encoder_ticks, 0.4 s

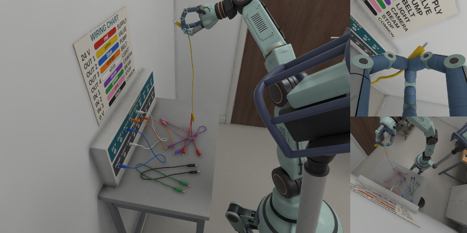R joints 48 3 50 59 73 14, 533 -188 514, 89 16 -43, 37 -82 45, 1, tips 0 -9 133, 7 3 130, -6 7 135. Torso joints 89. Base. Camera 131 664 829, 35 -68 -64, -89 -45 -2
2592,2081,2615,2722,2884,2202,1,0,-9,133,7,3,130,-6,7,135,89,0,0,2048

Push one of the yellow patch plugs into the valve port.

2596,2100,2568,2722,2899,2226,0,0,-3,129,4,3,128,2,-1,128,89,0,0,2048
